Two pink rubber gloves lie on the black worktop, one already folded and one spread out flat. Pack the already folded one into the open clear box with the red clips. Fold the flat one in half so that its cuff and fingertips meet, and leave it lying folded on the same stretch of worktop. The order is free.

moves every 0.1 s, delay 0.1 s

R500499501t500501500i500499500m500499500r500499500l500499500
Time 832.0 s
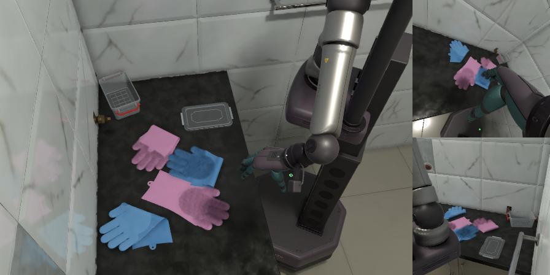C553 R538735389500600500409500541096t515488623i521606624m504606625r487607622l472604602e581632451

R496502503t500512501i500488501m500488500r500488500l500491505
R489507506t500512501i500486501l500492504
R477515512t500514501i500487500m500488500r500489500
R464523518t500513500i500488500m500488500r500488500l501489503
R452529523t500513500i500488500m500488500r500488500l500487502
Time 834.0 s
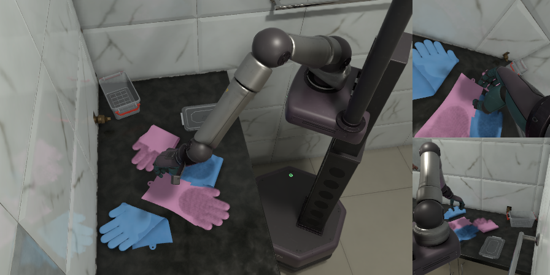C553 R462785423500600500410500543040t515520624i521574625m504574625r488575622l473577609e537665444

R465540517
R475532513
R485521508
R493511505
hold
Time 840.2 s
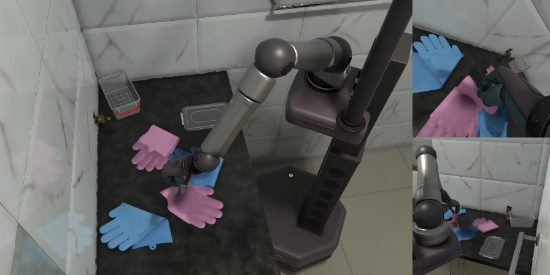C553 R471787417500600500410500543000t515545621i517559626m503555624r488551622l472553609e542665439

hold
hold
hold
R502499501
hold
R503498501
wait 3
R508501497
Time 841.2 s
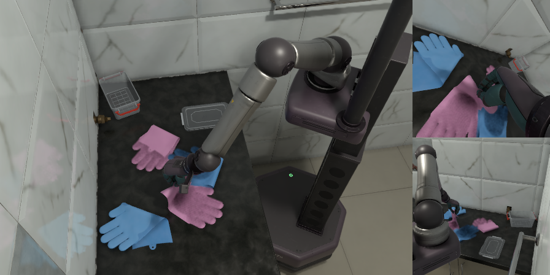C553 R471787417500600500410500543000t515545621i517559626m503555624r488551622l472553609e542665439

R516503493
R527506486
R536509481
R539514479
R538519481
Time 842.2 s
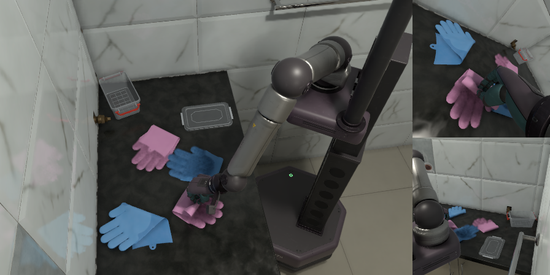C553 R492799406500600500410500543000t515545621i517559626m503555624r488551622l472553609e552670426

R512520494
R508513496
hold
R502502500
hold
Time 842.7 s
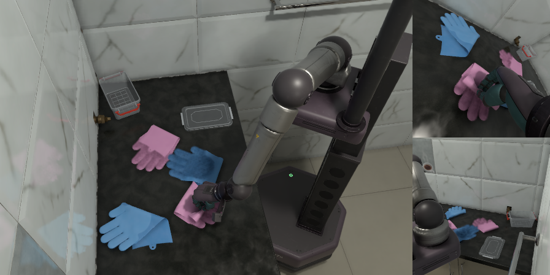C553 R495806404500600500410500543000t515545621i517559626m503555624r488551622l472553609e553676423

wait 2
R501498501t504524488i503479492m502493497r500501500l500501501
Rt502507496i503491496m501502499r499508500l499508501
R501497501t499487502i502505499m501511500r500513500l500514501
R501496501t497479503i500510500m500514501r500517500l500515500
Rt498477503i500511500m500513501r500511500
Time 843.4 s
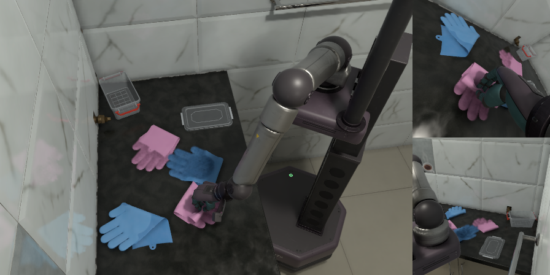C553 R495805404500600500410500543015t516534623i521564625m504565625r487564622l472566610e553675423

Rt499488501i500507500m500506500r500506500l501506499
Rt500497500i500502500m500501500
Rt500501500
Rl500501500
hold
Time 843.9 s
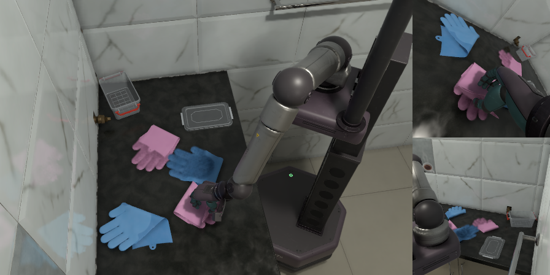C553 R495805404500600500410500543032t515523624i521570625m504570625r487570622l472572609e553675423

R501498501t500495500i500506500m500506500r500507500l500507500
R500491502500499499500t500483500i500518500m500517500r500513500l500517500
R498481505499496499500t500480500i500520500m500520500r500520500l501517499
R495468511499492497500t500485500
R491458518498487496500r500509499l500505499
R487457527498482494500m500502500
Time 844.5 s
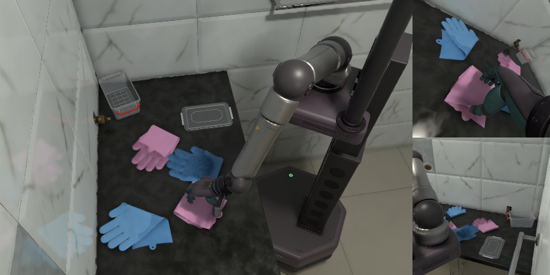C553 R494797407503600499407503537074t515503625i521591626m504591625r487591622l473592608e552667428

R483462535499479493500l499502499
R480472542499477493500
R478480545499476493500
R477486546499476494500
R477490547499476495500
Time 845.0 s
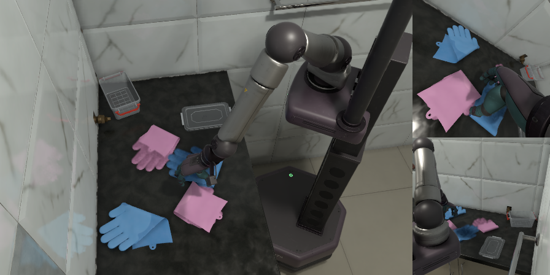C553 R487786420512599500401512510075t515502625i521591626m504591625r487592621l473590609e548656442

R477492547499476496500
R477494548499476496500
R477495547499475498500
R477496548499475499500
R477498547498475501500
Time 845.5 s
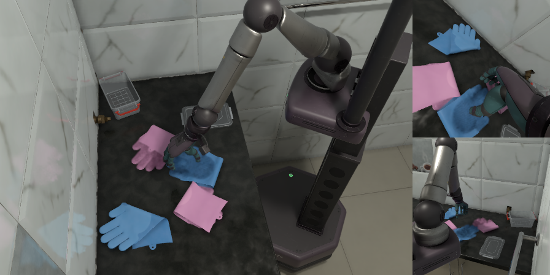C553 R478784439517598504404517477075t515502625i521591626m504591625r487592621l473590609e535652467

R478499547498475502500
R478501547497475504500
R478501547496476505500
R479503547496476506500
R478505547495476507500
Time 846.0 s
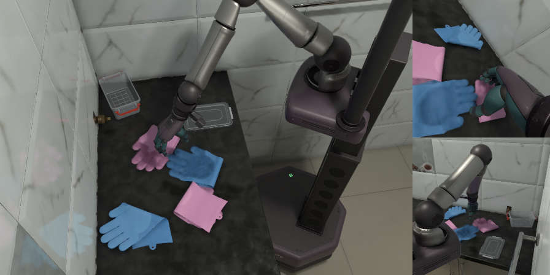C553 R468785458511599506419513443075t515502625i521591626m504591625r487592621l473590609e526666517

R478509548495476507500
R478513548494477507500
R479519548493478507500
R480523545492479508500
R484523538493483507500
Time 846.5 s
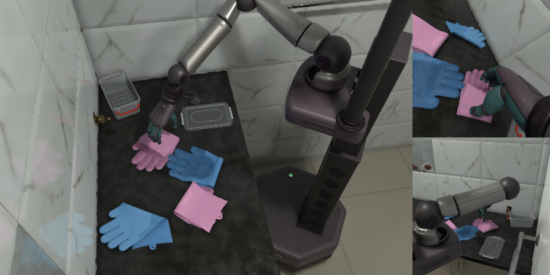C553 R458791477502600500440501420075t515502625i521591626m504591625r487592621l473590609e534700549

R489519529494487506500
R494512517
R498506508
hold
R501500501500499500500
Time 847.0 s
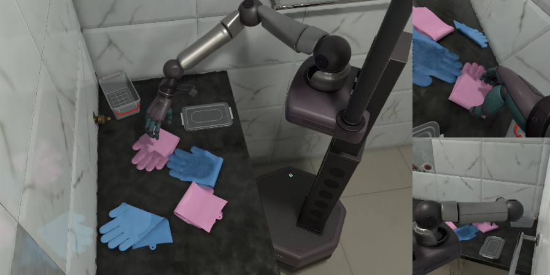C553 R455796484497600495449494414075t515502625i521591626m504591625r487592621l473590609e539715554

hold
hold
hold
R500507501
R500515503e500515498
R499522504e499521496
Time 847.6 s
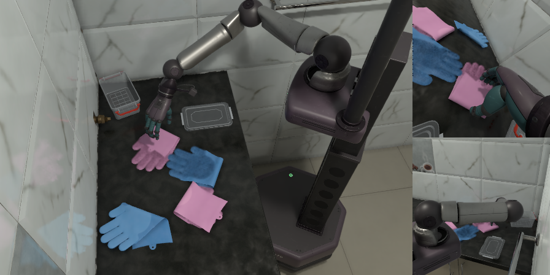C553 R455797484497600495450494414075t515502625i521591626m504591625r487592621l473590609e539715554

R499525505
R499524504
R500521503
R501518501
R501516500
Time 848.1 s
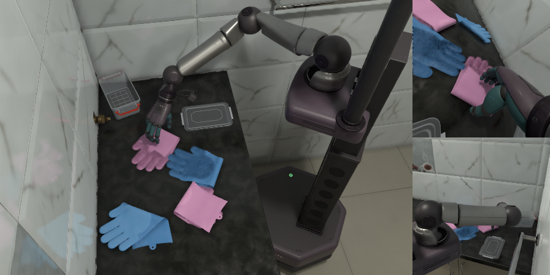C553 R454806485497600494450494414075t515502625i521591626m504591625r487592621l473590609e539723552

R501511500
hold
hold
hold
R501501499t500504500i500496500m500495500r500494500l500496500
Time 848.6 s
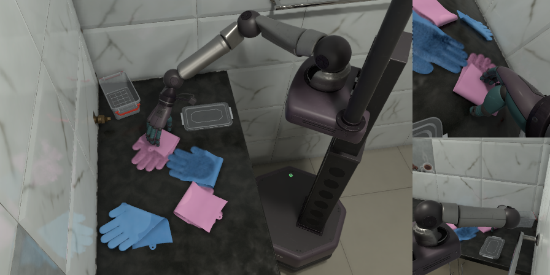C553 R454810485497600494450494414075t515502625i521591626m504591625r487592621l473590609e539726552

R500500498l500496500
R499500497t500504500i500496500m500495500r500495500l499498500
R499500497t500504500i500495500m500495500r500495500l499501499
R500500497t500504500i500495500m500495500r500495500l499503498
R500500497t500504500i500495500m500495500r500495500l499506498
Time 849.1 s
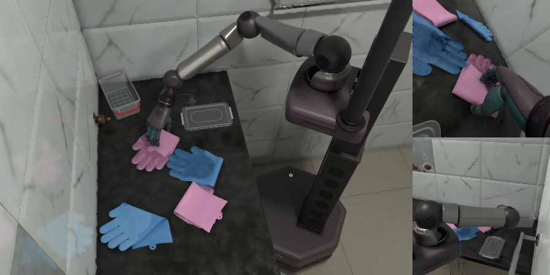C553 R453810484497600494450493414065t515507625i521587625m504587625r487584621l473582611e538726551

R500500497t500504500i500495500m500495500r500495500l499508498
R499501497t500504500i500495500m500495500r500495500
R499501497t500504500i500495500m500495500r500495500
R499501497t500504500i500495500m500495500r500495500
Rt500504500i500495500m500495500r500495500
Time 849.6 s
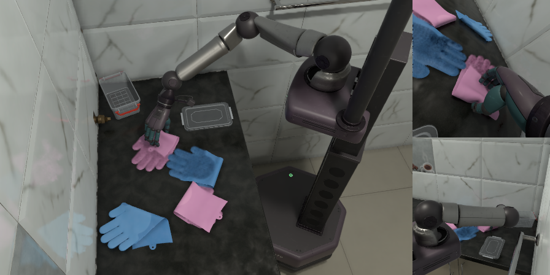C553 R453810483497600494450494414053t515513625i521580625m504580625r487576621l472590609e537725550

R500500497t500504500i500495500m500495500r500495500
R500500497t500504500i500495500m500495500r500495500
R499501497t500504500i500495500r500495500
R499501497t500504500i500495500m500495500r500495500
R499501497t500505500i500495500r500495500
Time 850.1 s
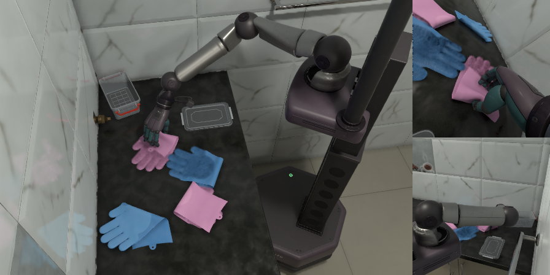C553 R452810481497600494450494414043t515517625i521575626m504574625r487568621l472590609e536725549

R499501497t500505500i500494500m500496501r500495500
R500501497t500505500i500494500m500496501r500495500
R500501497t500505500i500494500m500495501r500495500
R500501497t500505500i500493500m500495500r500495500
R499501497t500506500i500493500m500494500r500495500
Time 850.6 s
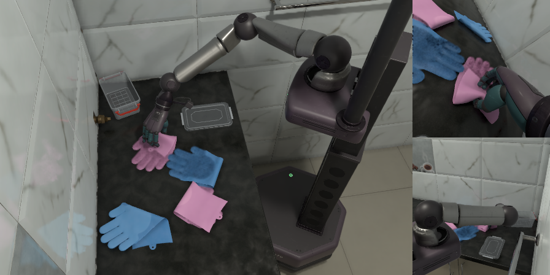C553 R451809480497600494450493414032t515522625i521569626m504569626r487561622l472590609e535725548

Rt500506499i500492499m500494499r500495500
R500501499t500506499i500492499m500494499r500495500
Rt500506500i500492499m500495500r500495500
Ri500493499m500495500r500495500
Rt500504500i500498499m500495500r500495500
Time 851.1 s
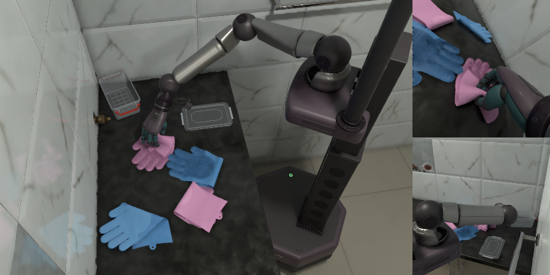C553 R450809479497600494450493414017t515529625i521561626m504561626r488552622l472590609e534725547

Rt500506499m500494499r500495500
Rt500507499m500494499
Rm500494500
Rt501506500m500499500
Rt502509498i500496499m500496498r500504499
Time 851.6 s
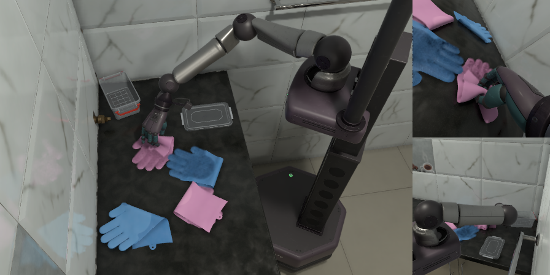C553 R450809479497600494450493414012t514533625i521561625m504558627r487549622l472590609e534725547

Rt503523491i499488496m500492496l500499500
R502502501t505535483i499481493m501488495r500502499
Rt506536481i499480492m501487494l501498501
Rl501497501
hold
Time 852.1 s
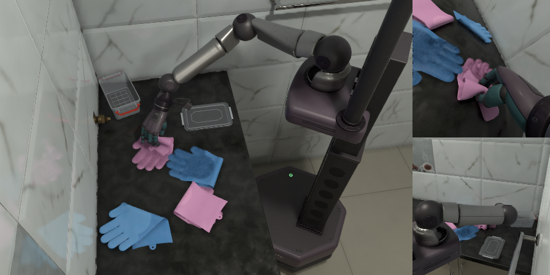C553 R450809479497600494450493414007t515537624i523558625m505558626r487552621l472588609e534725547

Rl501499500
hold
R503497501m500486494
R502490502l500499500
R501476503e501488505
R499459503
R498446504
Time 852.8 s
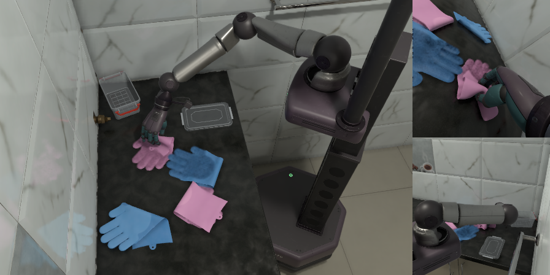C553 R450806480497600494450494414006t515537624i523558625m505558626r487552621l472586610e535722548

R497438506500501500500
R494435510501504500500
R490434515501507501500t505536481e505458507
R486435519502512501500e506457505
R482437525502516502500r500499500e507454503
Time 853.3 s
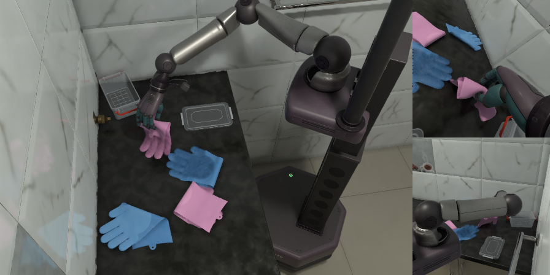C553 R447782483496600495446494416006t515537624i523558625m505558626r487552621l472586610e536705552

R478442529503519502500e506453499
R475447533503521502500e506454496
R473454535504523502500e503458492
R471461537504524502500t506536481e501463489
R470468539504524502500e498468486
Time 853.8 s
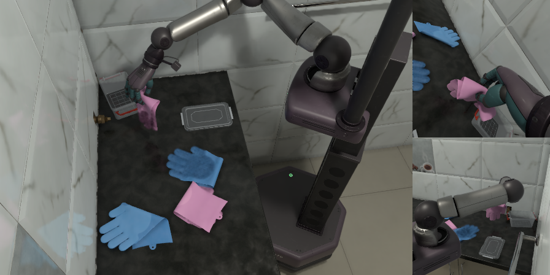C553 R438760495494600501425496434006t513537624i523557625m505558626r487552622l472586610e538687550

R468474541504524503500
R467481543504524503500
R465488544504524503500
R464493545504524503500
R464497546504524503500
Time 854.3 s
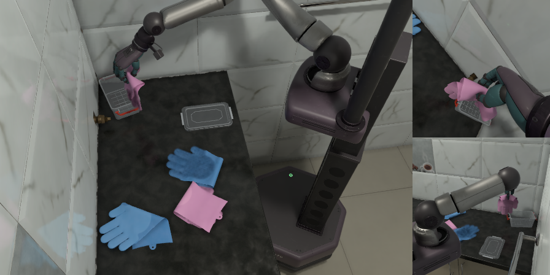C553 R425752510492599508409496458006t512537624i523556625m505558626r487552622l472586610e536680545

R464499546504523503500e479509477
R465501545504523502500e477516475
R469501540503520502500e477520477
R476501532503517502500t509536481e480518479
R484501521502511502500
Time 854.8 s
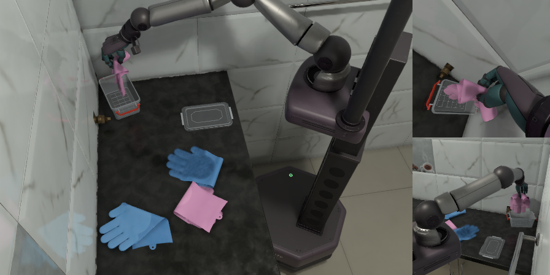C553 R409752530493599515401494491005t510537624i523556625m505558626r487552622l472586610e527684534

R493500512502506501500
hold
Rl501499500
R501499501500501500500
R501499500
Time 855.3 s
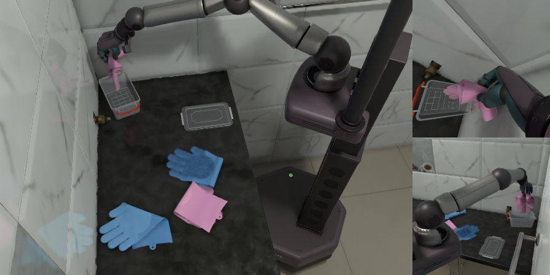C553 R406753534493598517400493498005t510537624i523555624m505559626r487552622l472585610e525686532

hold
hold
hold
hold
hold
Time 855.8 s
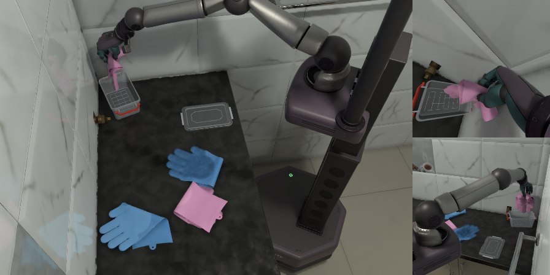C553 R406753534493598517400493498005t510537624i523555624m505559626r487552622l472585610e525686532

hold
hold
hold
hold
hold
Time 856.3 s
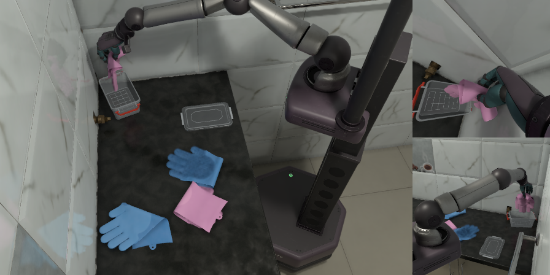C553 R406753534493598517400493498005t510537624i523555624m505559626r487552622l472585610e525686532

R501506500500498501500
R500516499500494501500
R498530498500490502500
R497540497500487502500
R497545497500487502500
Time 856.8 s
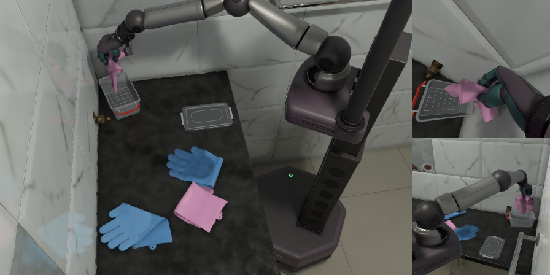C553 R405759533491598516401492491005t510537624i523556625m505559626r487552622l472585610e524692534

R498547497500488502500
R499546498500490502500
R500545499499492501500
R502543499500494501500i497483492
R503542500500495500500m500485493
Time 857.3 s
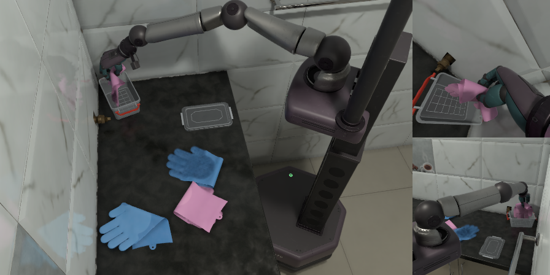C553 R404776532487598515403490477005t511537624i523556625m505559626r487552622l472585610e523704534

R504539500
R504536500
R506533501500499499500
R507531501500500499500
R507529502500502498500
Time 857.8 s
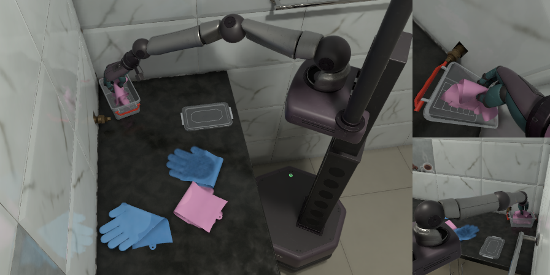C553 R405793532487598514404491473005t512537624i525555625m505559626r487552622l472585610e522718531

R507528502499503498500
R507525502499504498500
R507522502
R505514501
R504508501500501500500
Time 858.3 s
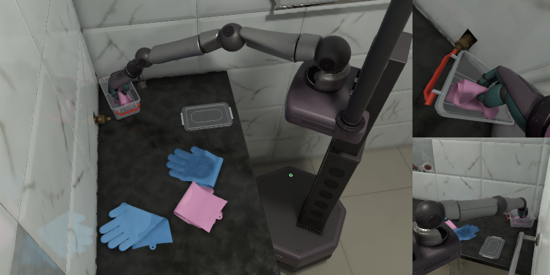C553 R407803533489599513403493477005t512537624i525555624m505559626r487552622l472585610e521724529

R503502500500501500500
hold
R502499500
hold
hold
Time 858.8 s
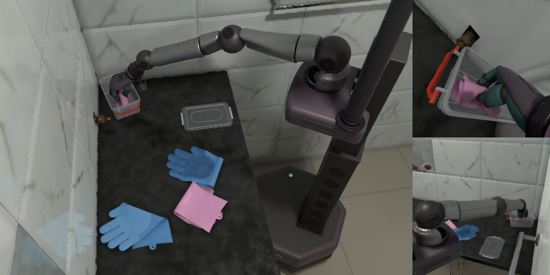C553 R407805533490599513403493478005t512537624i525555624m505559626r487552622l472585610e521724528

R501498500t508536482i495484493m500486494
R501497500t505519494i496496499m499500499r499512503l500505499
Rt503481503i497525504m499521502r497532504l499512496
R501496499t504454500i499544501m500542500r499547500l500511496
R500496499t504449498i499543498m500539499r500535498l499512495
R500495499t501468495i498527495m500521498r502517498l500509496
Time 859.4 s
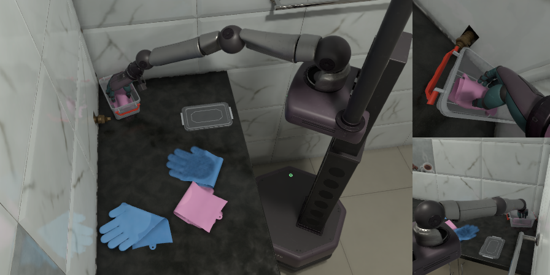C553 R407804533490599513403493478075t515505627i523595627m504593628r485597624l471599605e521724528

R501489499t500481495i498511497m500516496r502510497l501506497e500498502
R502481500t500477494i498512496m501517496
R502467500t500474493i499514496m501519496
R502457501t499479493i500513496
R502450500t497486494i501510496m500501499
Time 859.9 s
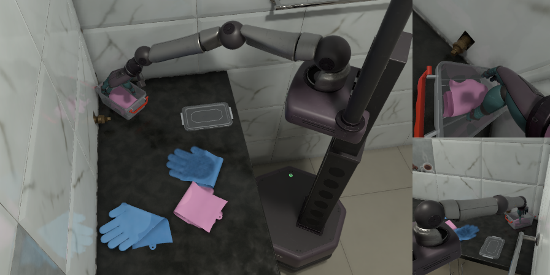C553 R406796533490599514403493478096t516481621i520609623m505612624r487607621l472604602e522718532

R504448500t498500500i501501499m499495501
R508448499t499508503i501497501m499494501
R514449497t500510504i500498501m500496501
R525451495e520451524
R536453493t501503501
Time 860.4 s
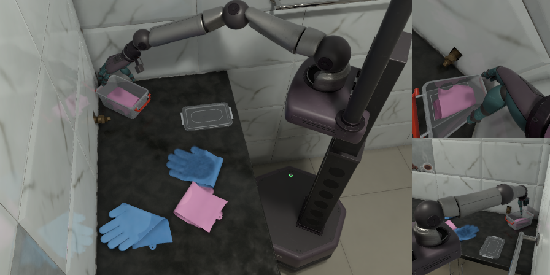C553 R408778532490599514403493478096t515485622i521605625m504607625r487607621l472605602e524704537

R543458492
R545463491
R539472492
R530480494
R519488497
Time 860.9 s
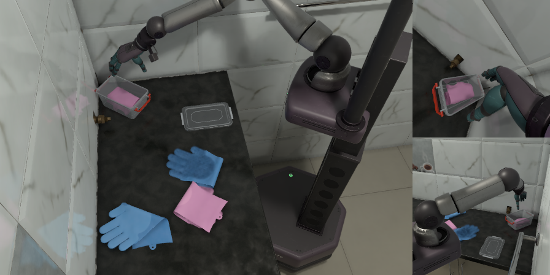C553 R424762529489598514403493478096t515488623i521606624m504606625r487607621l472605602e537679545

hold
hold
hold
hold
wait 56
R508504503499504499500
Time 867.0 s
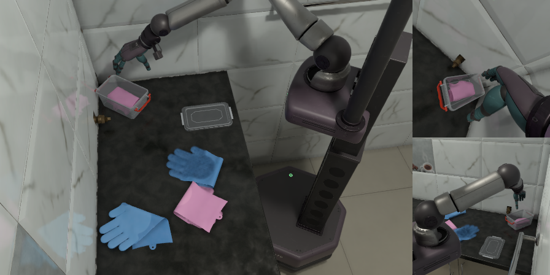C553 R427761529490599513403493478096t515488623i521606624m504606625r487607621l472605602e539677546

R516510507497509499500
R525518511496515498500
R533523515494520498500
R537527517493523497500e500473480
R539529519493524497500e496475476
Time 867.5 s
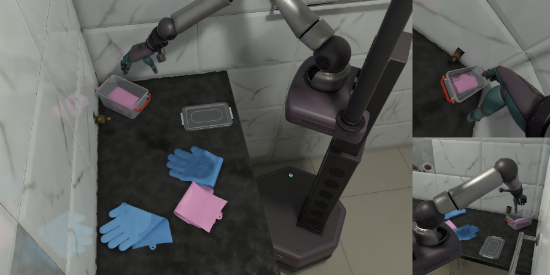C553 R434767532494599510400494494096t515488623i521606624m504606625r487607621l472605602e539671543

R539532520493524497500
R538535519493523497500
R531536515494519498500
R524536510495514498500e466500436
R516536506497510499500e459512427
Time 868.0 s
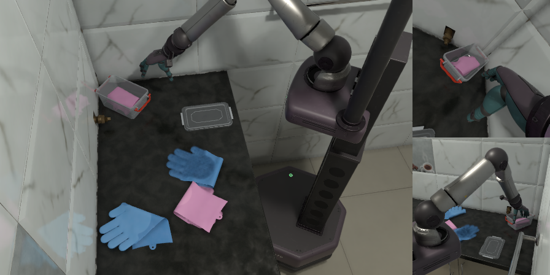C553 R449782539499600501403499526096t515488623i521606624m504606625r487607621l472605602e532662525

R510539504e460525432
R504539503e465534447
R500536501
R497529496
R495518490
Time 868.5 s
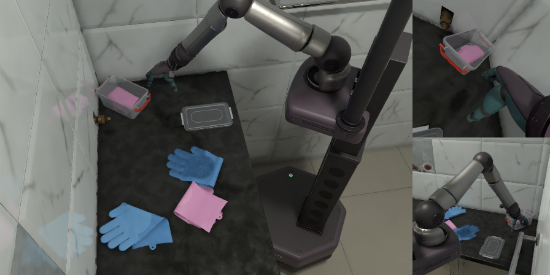C553 R450797539500600499405500531096t515488623i521606624m504606625r487607621l472605602e519673505

R493509487
R493503487
R492500488
R492499489
R492499489
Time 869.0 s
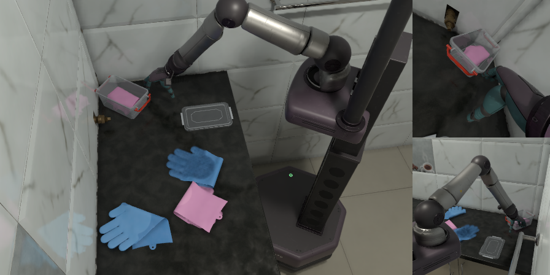C553 R447800535500600500405500531096t515488623i521606624m504606625r487607621l472605602e518676502

R492499490
R491499490i501499500
R491499491
R491499491
R491499491i500501500
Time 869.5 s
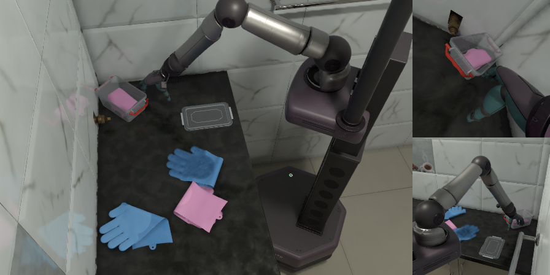C553 R443800530500600500405500531096t515488623i521605624m504606625r487607621l472605602e518677503

R490499492i500501500
R490500493i500501500
R492500494
R495499496
hold
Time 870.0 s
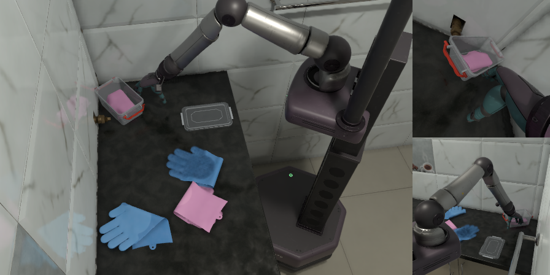C553 R439800527500600500405500531096t515488623i521606624m504606625r487607621l472605602e518678506

hold
hold
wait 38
R506496504
R511491508
R517483510
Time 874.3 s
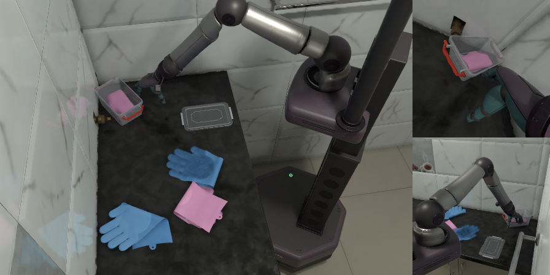C553 R439799528500600500405500531096t515488623i521606624m504606625r487607621l472605602e518677506

R520475507
R521464500
R520456493
R519450487
R519448484
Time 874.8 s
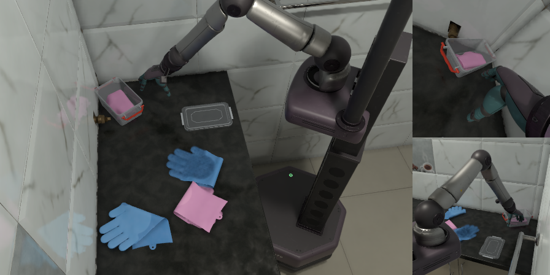C553 R446787528500600500405500531096t515488623i521606624m504606625r487607621l472605602e525663505

R518450484e534458514
R517453485e533464517
R514462488e529472516
R511472491e522481513
R507484495e513490509
